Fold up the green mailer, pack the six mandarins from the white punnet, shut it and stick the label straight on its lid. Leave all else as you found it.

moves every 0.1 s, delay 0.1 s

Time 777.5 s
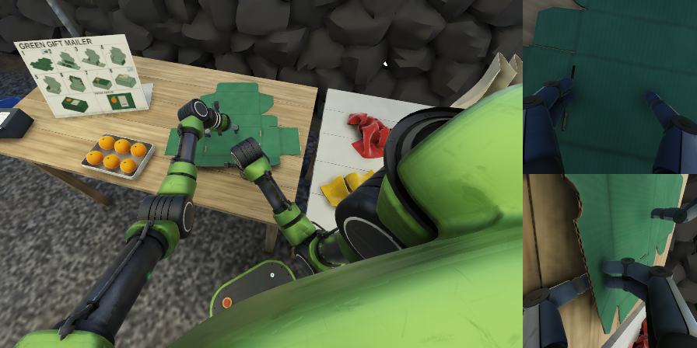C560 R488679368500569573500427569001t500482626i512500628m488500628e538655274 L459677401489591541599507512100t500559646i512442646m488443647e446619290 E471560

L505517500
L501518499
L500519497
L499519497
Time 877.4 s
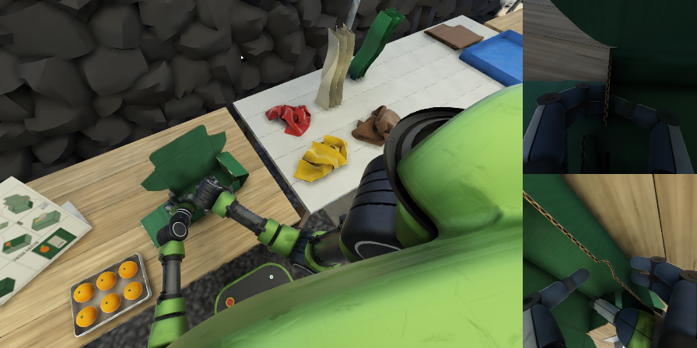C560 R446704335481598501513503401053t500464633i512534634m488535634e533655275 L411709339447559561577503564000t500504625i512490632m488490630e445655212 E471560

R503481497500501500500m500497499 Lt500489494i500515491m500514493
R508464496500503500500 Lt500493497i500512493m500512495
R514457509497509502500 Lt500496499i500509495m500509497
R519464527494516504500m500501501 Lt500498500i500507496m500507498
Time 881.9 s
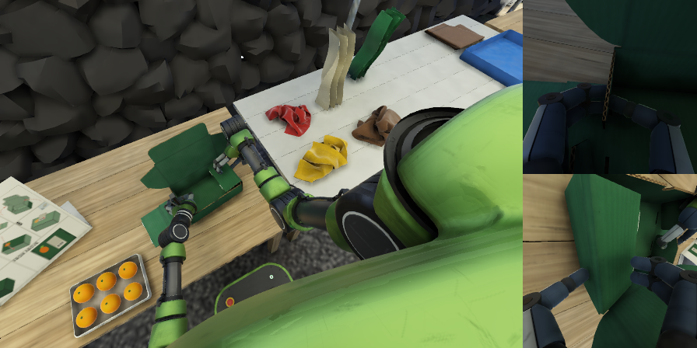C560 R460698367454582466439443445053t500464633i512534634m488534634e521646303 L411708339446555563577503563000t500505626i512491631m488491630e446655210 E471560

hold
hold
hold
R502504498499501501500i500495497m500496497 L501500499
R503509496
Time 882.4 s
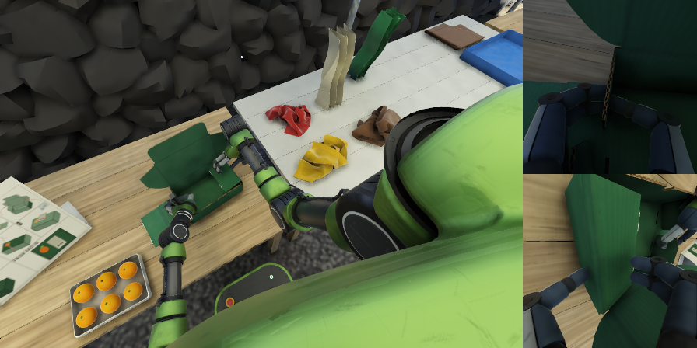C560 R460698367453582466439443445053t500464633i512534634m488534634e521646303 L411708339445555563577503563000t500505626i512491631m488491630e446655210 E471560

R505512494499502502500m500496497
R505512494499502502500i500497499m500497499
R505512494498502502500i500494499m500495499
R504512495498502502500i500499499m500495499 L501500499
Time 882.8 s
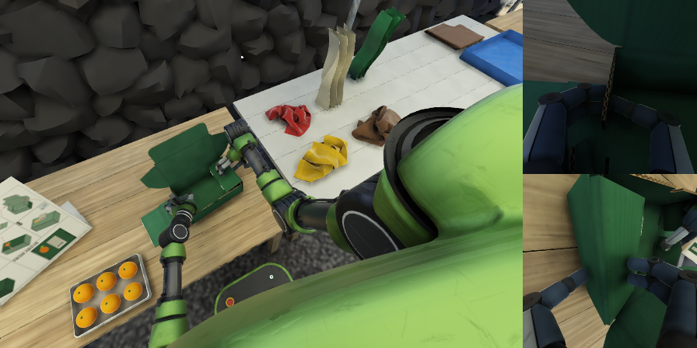C560 R461702366451580466439441447048t500465633i512529631m488529631e522647301 L411708339445555564577503563000t500505626i512492631m488491630e446655210 E471560

R504510496m500495500
R503509497499501501500m500495500
R503507499500501501500t500504499i500497499m500497499
R503507499t500514495i500490497m500491496 L502500499
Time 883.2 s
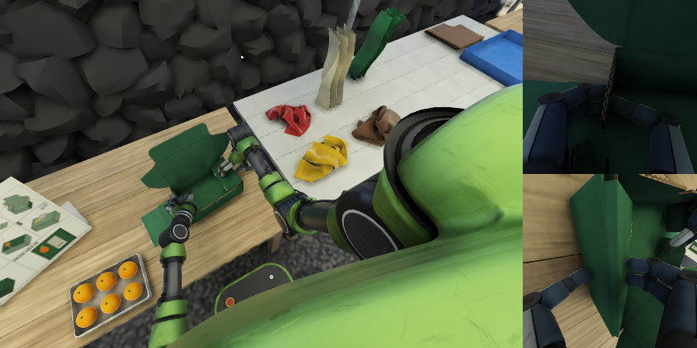C560 R462705365449579465440439449045t500465633i512529630m488526631e524648300 L411708339445555564577503563000t500505626i512492631m488491630e446655210 E471560

R503506500t500522490i500484494m500485493
R503505501500500500500t500521490i500484494m500484493
R502503501t500517489i500483494m500483494 L501500499
R501503501499500501500t500513493i500486497m500486497
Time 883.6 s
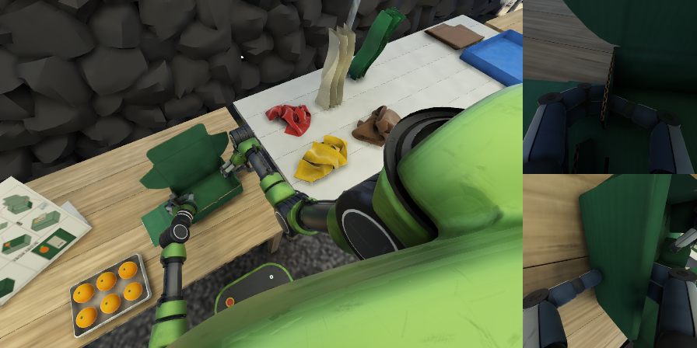C560 R464708365449579466440439449015t500483625i512515626m488514625e524648300 L411708338445555564577503563000t500504626i512491631m488491630e446655210 E471560

R501503500m500488498
R501503501t500510497i500489497m500488497
R501503501t500511496i500488495m500488495
R502504501t500512496i500488494m500487494
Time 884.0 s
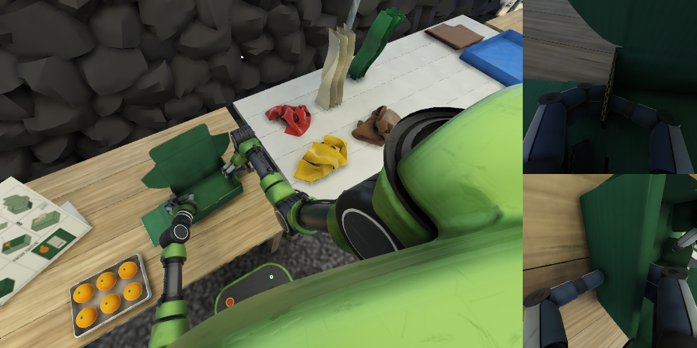C560 R464709366448578465440438450009t500485624i512511628m488511628e524648301 L411708339445554564577503564000t500504626i512492631m488491630e446655210 E471560

R502505501i500487493m500486493
R502506501i500486492m500485492
R502506501i500485491m500484491 Lt500485489i500513492m500516491
hold
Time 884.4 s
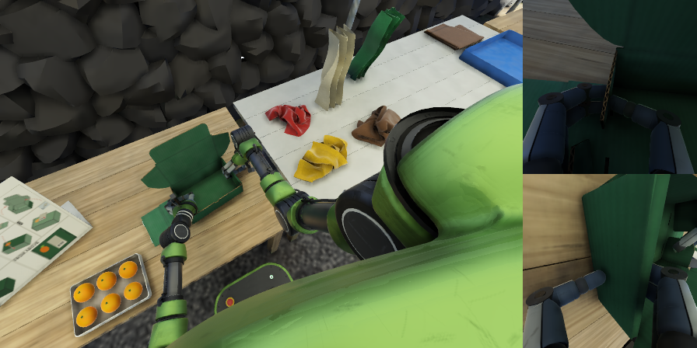C560 R464709367448579466439438450008t500486625i512512629m488511629e524648302 L411709339445554563577504564000t500504626i512492631m488491630e446655211 E471560

Rt500512493i500486493m500485492
hold
hold
R501507501
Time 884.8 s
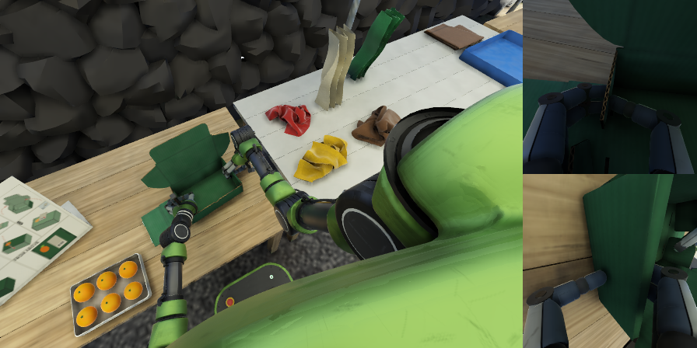C560 R464710367449579466439439450007t500487624i512512629m488512629e524648302 L411709339445554563577504564000t500504626i512492631m488491630e446655211 E471560

R501508501
R501510500
R501510500
R501512500
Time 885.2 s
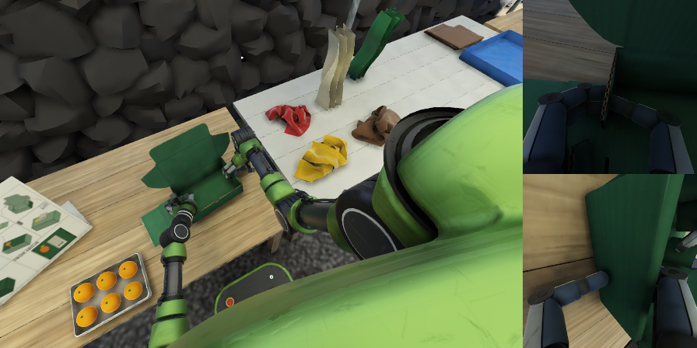C560 R464711367448579466439438450005t500490621i512513630m488512630e524648302 L411709339445554563577504564000t500504626i512492631m488491630e446655212 E471560

R501513500t500507498
R501514500
R500515499t500504501i500484491
R500517499
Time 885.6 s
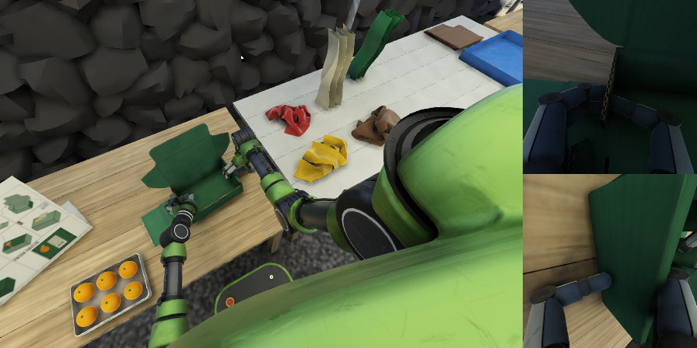C560 R464712368448579466440439449003t500493618i512514630m488513630e523648303 L411709340445554563577503564000t500505626i512492631m488491630e445655212 E471560

R500519499498499501500
hold
hold
hold
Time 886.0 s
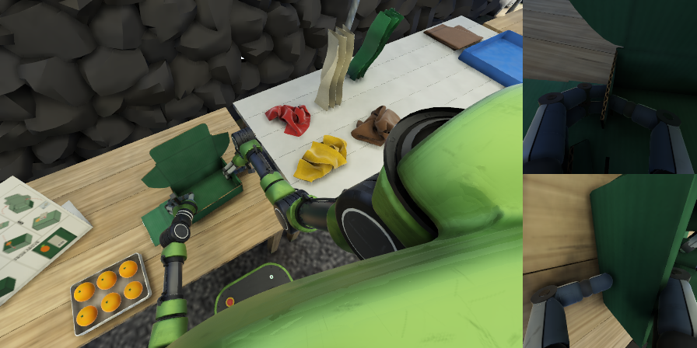C560 R464713369448579467440439449003t500494617i512515630m488514631e523647304 L411709340445554563577503564000t500505626i512492631m488491630e445655213 E471560

Lt500485488m500517490
Rt500499506i500485493m500485492
Rt500497507i500487495m500487494
Rt500495508i500489496m500488495
Rt500494508i500490496m500489495
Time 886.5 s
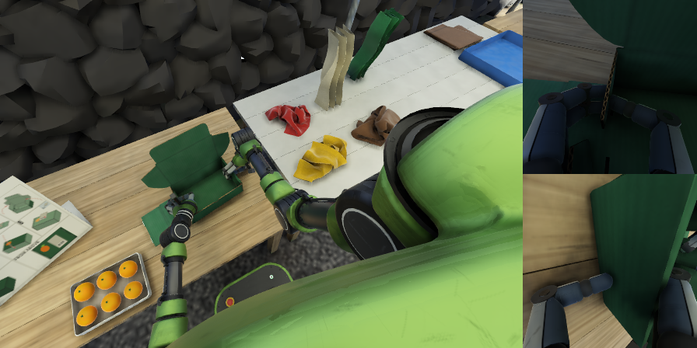C560 R464713369448579467440439449003t500494617i512515630m488514631e523648304 L411709340445554563577504564000t500505626i512492631m488491630e445655213 E471560

Rt500495507i500490497m500490496
Ri500491497m500491496
Rm500492497
Rt500499502
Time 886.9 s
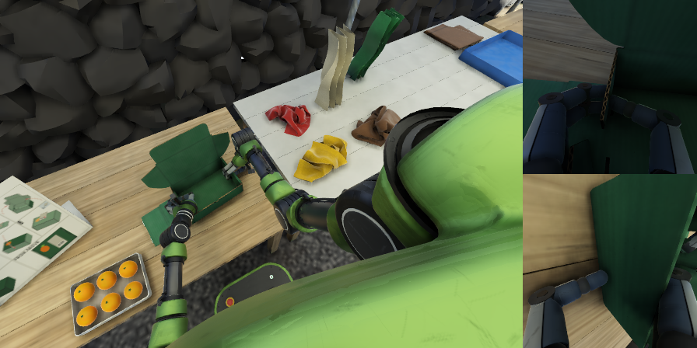C560 R464713368448579467440439449009t500488625i512515630m488514631e523648303 L411709340445554563577504564000t500505626i512492631m488491630e445655212 E471560

Rt500499501i500492497
Ri500492498
Ri500494499m500494498 Lt500488491i500510494m500513492
R502510497498500500500i500498499m500498499 L500500501500501499500t500496497i500504498m500505498
R502505496499501499500i500501500m500501500 L500499501t500501500i500499500m500499500
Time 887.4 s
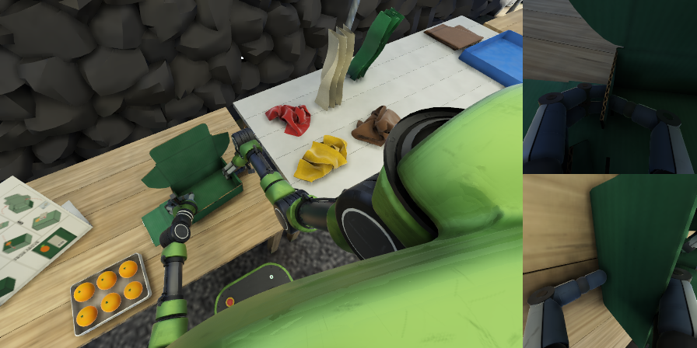C560 R464713368448578466440438449010t500487625i512515630m488514631e523647304 L411709340445554563577504564000t500505626i512492631m488491630e445655212 E471560

R501501496500501498500t500498500i500502500m500502500 L500498501499501498500t500502500i500498500m500498500
R501496495t500497500i500503500m500503500 L500496501498501498500t500503500i500497500m500497500
R500491495501500498500t500495500i500503500m500504500 L500494500497501498500t500504500i500496500m500497500
R500487495502500498500t500486502i500512500m500515499 L501491499497501497500t500515502i500488499m500488500
